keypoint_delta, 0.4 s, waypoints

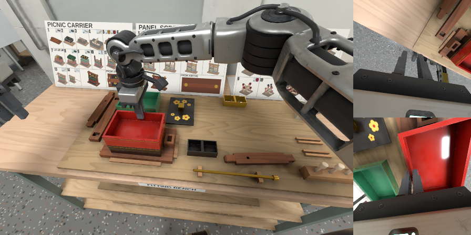R -117 340 345, 0 100 0, -10 0 -100, 5. L -395 252 255, 1 100 -1, 98 0 18, 24. Base. Head -10 46. Camera 446, 0 72 69, 100 0 0

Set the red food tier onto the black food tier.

R499501500504500519500500481 L501500499498501502498500502 B500500500 E500500
